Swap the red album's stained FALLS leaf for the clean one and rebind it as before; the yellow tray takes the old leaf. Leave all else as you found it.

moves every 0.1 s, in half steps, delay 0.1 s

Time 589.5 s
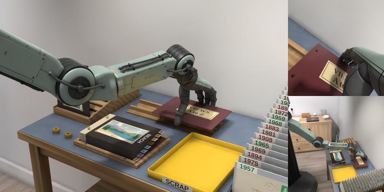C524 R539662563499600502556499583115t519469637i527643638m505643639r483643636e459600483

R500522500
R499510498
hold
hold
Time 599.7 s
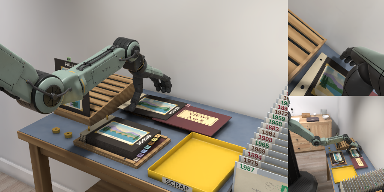C524 R502660589504600501555497584115t519466635i528646635m506646636r484646632e437610492

R485472467
R477486447
R468496427499500503500m500499500
R463500411
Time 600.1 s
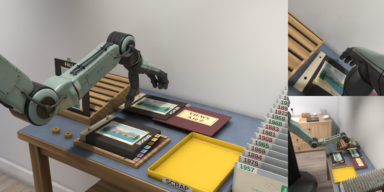C524 R498654580504600501555497584115t519466635i528646635m506646636r484646632e434615486

R457502403499500503500
R455502399500500504500
R457502397
R455502399
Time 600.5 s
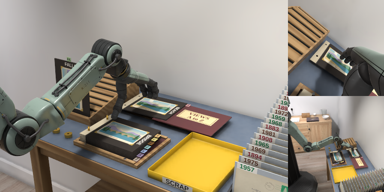C524 R489654559503600502555497583115t519466635i528646635m506646636r484646632e424627471

R458502405497500503500
R461504412
R471512434
R481522458499500503500
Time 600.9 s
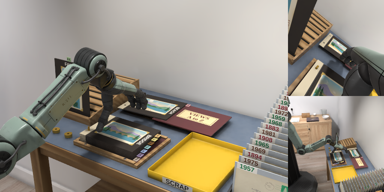C524 R480655539502600502555497583115t519466635i528646635m506646636r484646632e414634455

R492532477
R498538490
R499528498
hold
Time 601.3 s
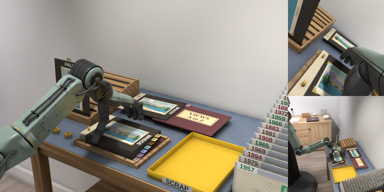C524 R479662535501600502555498583115t519466635i528646635m506646636r484646632e409636449

R498500501
hold
Rt500499500i500499501m500500501r500498501
Rt500503502i500496504m500496504r500495504
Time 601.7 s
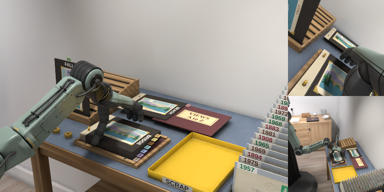C524 R478662535501600502555498583115t520466635i528646635m506646636r484646632e409636449

R499500498t500507504i500493506m500493506r500492506
Rt500510506i500490507m500490507r500495504
Rt500510506i500493505m500495504r500495504
Rt500501501i500499500m500500499r500494504
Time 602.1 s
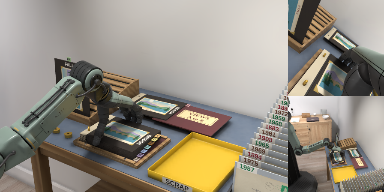C524 R478662535501600502555498583115t519471639i528639641m506639642r484639637e409636449

Rt500498498i500497500m500499499r500497502
Rt500502500i500495501m500498500r500497501
Rt500506502m500497501
R500498500500498500500
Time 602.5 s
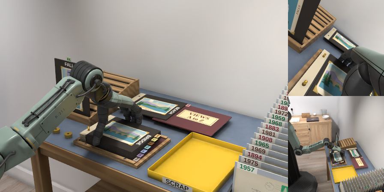C524 R478662535501600502555498583115t520471639i528638641m506638642r484637639e409636449

Rt499507502i499493504m500495502
R500496500t498506502
R500492500t497505502i500492504
R500488500m500494502
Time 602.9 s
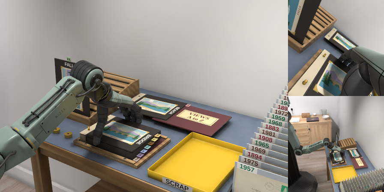C524 R478661535501600502554498584115t521474640i527639641m505638642r484638639e409636449

R501488502
R501488502
R500486500
R500484500
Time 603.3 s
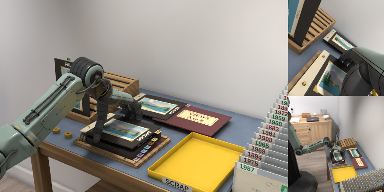C524 R478659535501600502554498584115t520473640i527638642m505638643r484638639e409636450

R500484500
R500486500
R500492500
hold
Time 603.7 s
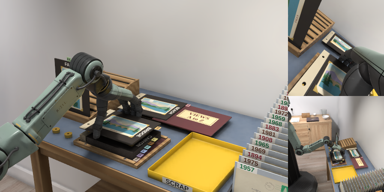C524 R478656535501600502554498584115t520473640i527638642m505638643r484638639e410636451

hold
R510498517
R521498539
R535498565
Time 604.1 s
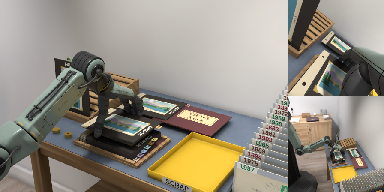C524 R481656539501600502554498584115t520473640i527638642m505638643r484638639e413635454

R545500583
R551498591
R549496592
R549498592
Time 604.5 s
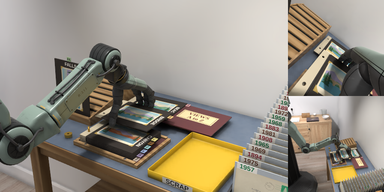C524 R491656558500600501554499584115t520473640i527638642m505638643r484638639e425627469

R547502591504502498500
R539510592
R532520591t497505501r501497501
R523526582
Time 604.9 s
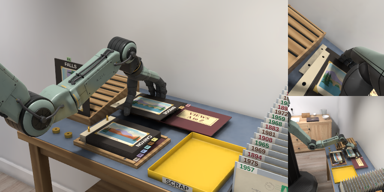C524 R499658576500600501555499584115t520473640i527638642m505638643r484638639e432619480

R517526567
R509524544
R504520524
R501512508
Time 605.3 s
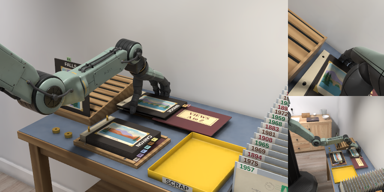C524 R502663589500600502555499584115t520474640i527638642m505639643r484638639e437610491

hold
hold
R500502500t497502501i500496502m500497501r500498501
Rt500501500i500499500m500499500r500499500
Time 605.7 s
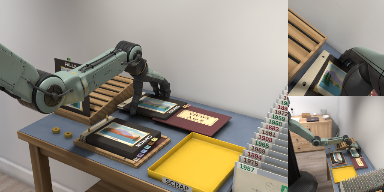C524 R502664589501600502555498584115t519474640i527638642m505639643r484638639e437610491

Rt500499500i500500499m500501500r500501500
Rt498499499i500501499m500501499r500501499
Rt499499499r500501499
Rt499499499i500501500m500501499r500501499
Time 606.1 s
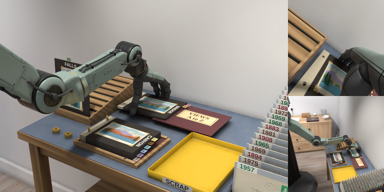C524 R502664589501600502555498584115t519473639i528640640m505640642r484640638e437610491

Rt497495497i500504497m500504496r500504496
Rt498492495i500506494m500507493r500507494
Rt501494496i500504495m500505495r500505495
Rt503499499i500502498m500502498
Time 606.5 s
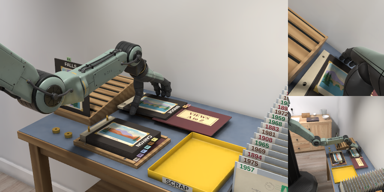C524 R502664589501600502555498584115t517465635i528645636m505646636r484646633e437610491

R502492499
R502474499
R498460495
R494462485
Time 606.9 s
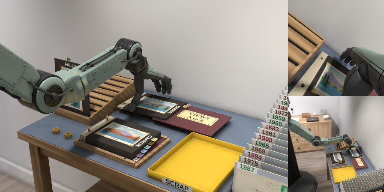C524 R502659589501600503555497584115t519466635i528646635m505646636r484646632e437610491

R486474469
R477486447
R468496429
R461500412
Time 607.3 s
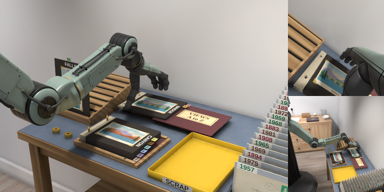C524 R499655580501600503555497583115t519466635i528646635m505646636r484646632e434615486

R456502406
R456502401
R456502401496500502500
R456502401
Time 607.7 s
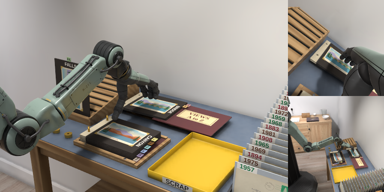C524 R488655557502600503555497583115t519466635i528646635m505646636r484646632e422629467

R458502405
R462502414
R469508431
R479520452
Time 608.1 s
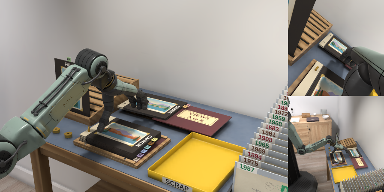C524 R481655540501600503555497583115t519466635i528646635m505646636r484646632e414634456

R488530473
R494536487
R498532496
R500516500
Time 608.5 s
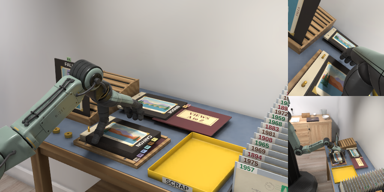C524 R478662535501600502555498583115t519466635i528646635m505646636r484646632e409636449

hold
hold
Rt500501501i500496503m500497503r500497503
Rt500505503i500492506m500493505r500494505
R499500498t500509505i500490507m500490507r500491507
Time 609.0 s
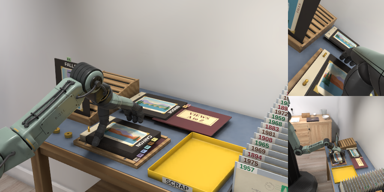C524 R478663535501600502555498583115t519467636i528644637m505645638r484645633e408636449

Rt500510506i500494504m500495504r500494504
Rt500502503i500499500r500495504
Rt500496498i500497501m500500499r500499500
Rt500499499i499495502m500498499r500498501
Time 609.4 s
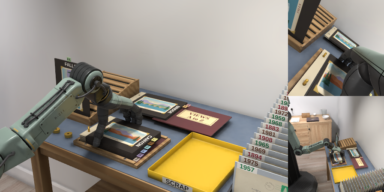C524 R478663535501600502555498583115t519471639i528639641m505639642r484639639e408636449

Rt500504501i499494503r500498501
Rm500498500r500498501
Rt500508503i500492504m500495503r500498501
Ri500490505m500494504r500497501
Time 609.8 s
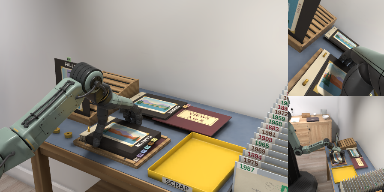C524 R478663535501600502555498583115t520472639i527638641m505638641r484638639e408636449

Rm500494503
Rt499505501i500490504
hold
R500500500498500501500
R501500502498498501500
R501498502t497503501i500490504
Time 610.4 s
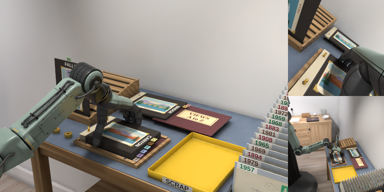C524 R478663534501600502555498584115t521474640i527638642m505638643r484638639e408636448

R500494500
R500490500
R500488500
R500488500
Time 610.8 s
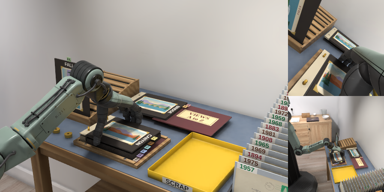C524 R478661535501600502554498584115t520474640i527638642m505638643r484638639e409636449

R501486502t496503501r501496501
R501484502
R500484500
R500484500
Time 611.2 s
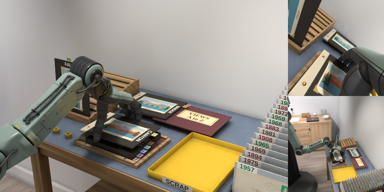C524 R478658535501600501554498584115t519473640i527638642m505638643r484638639e410636450

R502486499
R500490500
R500494500
hold
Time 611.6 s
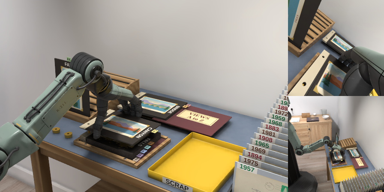C524 R478656535501600502554498584115t519473640i527638642m505638643r484638639e411636451

hold
Rt499503501i500490504m500495501r500496501
hold
R503500507
R513498525
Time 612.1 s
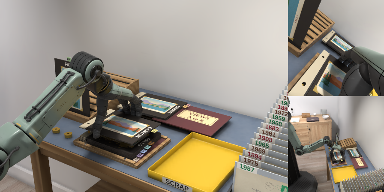C524 R478656535501600501554498584115t520473640i527638642m505638643r484637639e411636451

R526498548
R541498572
R547498586
R549496592501502497500
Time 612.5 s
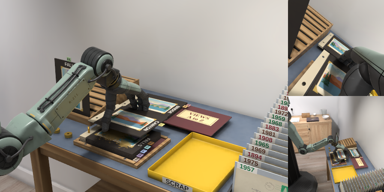C524 R485656547500600501554499584115t520473640i527638642m505638643r484637639e417633459

R550498594
R548500595
R543504592503500497500
R536512591t497503500
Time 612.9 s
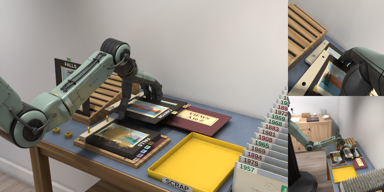C524 R496656568501600501555499584115t520473640i527638642m505638643r484637639e428624474

R528518588
R520520579
R513522560
R507522536
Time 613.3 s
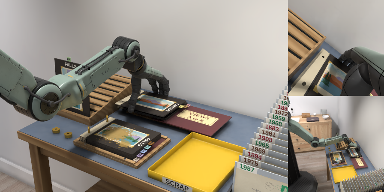C524 R502661587501600501555499584115t520473639i527638642m505638643r484637638e437611490

R505516515
R502510504
hold
hold
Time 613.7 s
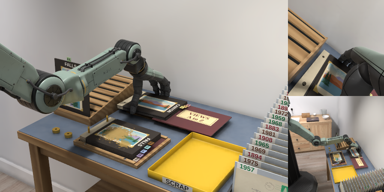C524 R502663589502600502555497584115t520473639i527638642m505638643r484637638e437610492

hold
R500500500500502500500t497502501i500495502m500497501r500498501
Rt499500500i500499500m500499500r500499500
Ri500501500m500501500r500500499
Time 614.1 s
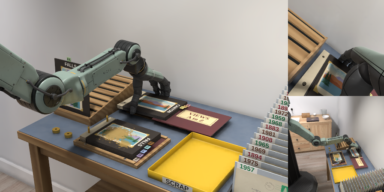C524 R502663589502600502555497583115t519473640i527638642m505638643r484638638e437610491

Rt500499499i500501500m500501499r500501499
Rt498499499i500500499m500501499
Rt497498499i500500499m500501499r500501499
Rt498495497i500504496m500504496r500504497
Rt500491494i500509492m500506494r500507495
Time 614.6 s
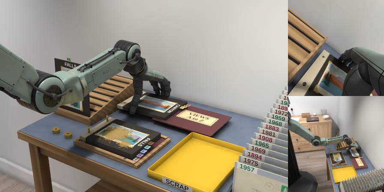C524 R502663589502600502555497583115t518471638i527640641m505640642r484639637e437610492

Rt502494496i500506494
Rt502499500i500502498
R499492498t501503502
R499476498i500499501
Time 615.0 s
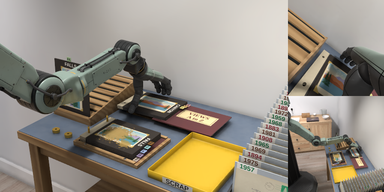C524 R502663589502600502555497583115t519464634i527647634m505646636r484646632e437610492

R497466493
R492466482
R485478465
R475490443
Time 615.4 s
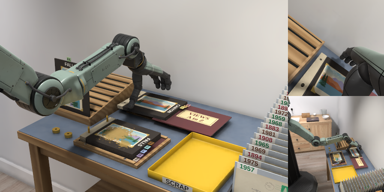C524 R501657588502600502555497583115t519466635i527646635m505646636r484646632e436611490

R468498422
R461500408
R457500403499500503500
R456502401
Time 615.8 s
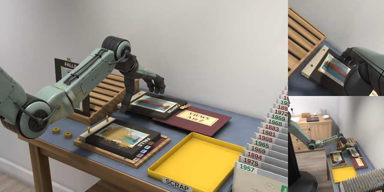C524 R495656572503600503555496583115t519466635i527646635m505646636r484646632e429622478

R457502403
R457502403497500503500
R461502406
R464504418
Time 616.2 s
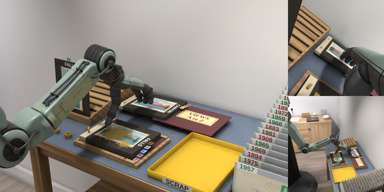C524 R484655548502600503556497583115t519466635i527646635m505646636r484646632e416633458

R472510436
R481522458
R491532475
R497538488
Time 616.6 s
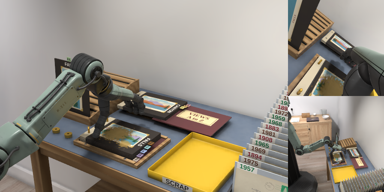C524 R479658536501600502556497583115t519466635i527646635m505646636r484646632e410636451

R499532498
R498518501
hold
hold
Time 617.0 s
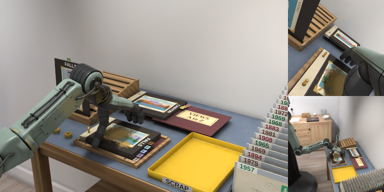C524 R478664535501600502556498583115t519466635i527646635m505646636r484646632e408636448

Rt500499500i500498501m500499501r500499501
Rt500504502i500495504m500496504r500495504
R499500498t500507504i500492506m500492506r500492506
Rt500510506i500490508m500490508r500494504
Rt500508505i500495504m500495504r500495504
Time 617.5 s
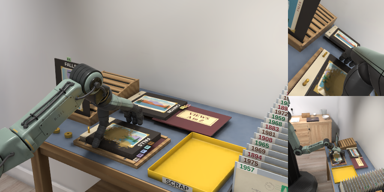C524 R478664535501600502556498583115t519469637i527641639m505642639r484642636e408636448

Rt500498499i500499500m500500499r500499500
Rt500498498i500497500m500500498r500499500
Rt500502500i500495501m500499499r500498501
Rt500504502i500495502m500498501r500499500
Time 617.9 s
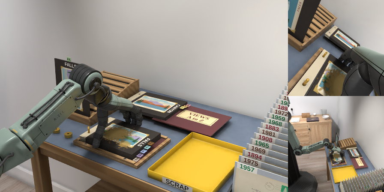C524 R478664535501600502556498583115t519470638i527638641m505639641r484639637e408636448

Rt500506502i500493503m500495502r500499500
Rt500506502i500492504m500494503r500498501
Rt500506502i500491504r500499500
Rt499505502r500498501
R500502500498500501500
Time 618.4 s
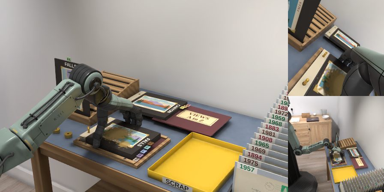C524 R478664534501600502555498583115t520473639i528638641m505638643r484639638e408636448

hold
R503500501498498501500
R502498499
R500496500
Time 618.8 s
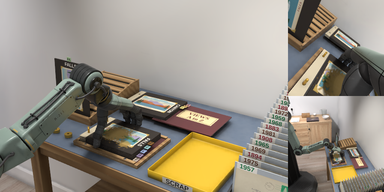C524 R478664534501600502555498584115t521473640i528638642m505638643r484638638e408636448

R500494500t497504501i500490504
R501490502
R500488500
R500486500
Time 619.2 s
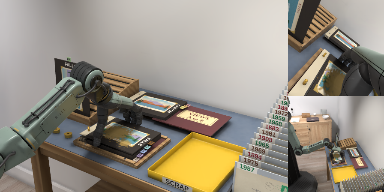C524 R478662535501600501555499584115t520474640i528638642m505638643r484638638e409636449

R500484500
R500484500
R500484500
R500484500
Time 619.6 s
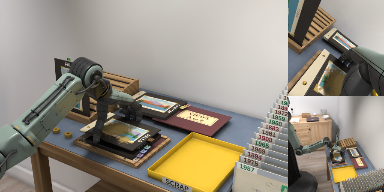C524 R478659534501600501555499584115t520474640i528638642m505639643r484638638e409636450

R500484500
R500484500
R500490500
R500496500
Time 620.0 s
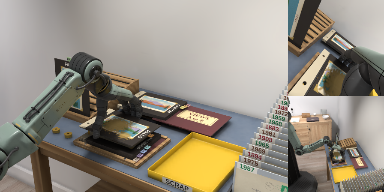C524 R478656534501600501555499584115t520474640i528638642m505639643r484638638e410636451

Rr500497501
hold
R501500502
R508500514
R520500530
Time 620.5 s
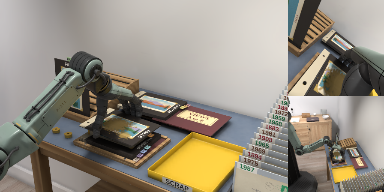C524 R479656535501600501555499584115t520474640i528638642m505638643r484638638e411635452

R537498554499500498500
R548498575
R554498583500500496500t497503501
R555498585
